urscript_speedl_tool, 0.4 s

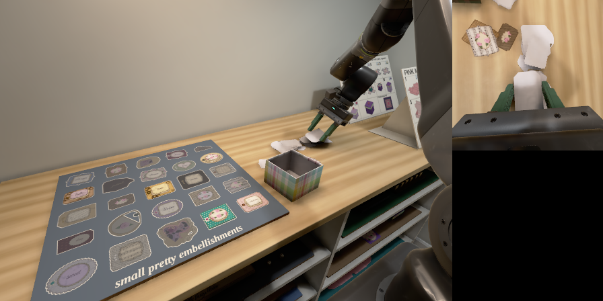R 338 349 746, -45 89 4, -45 -27 85, 53. Base. Camera 403, -1 49 87, 100 1 0

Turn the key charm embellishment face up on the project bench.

speedl(in_tool([0.006, 0.005, -0.012, 0.00, -0.01, 0.00]), a=5)
rq_move(137)
set_base([0.000, 0.000, 0.000])
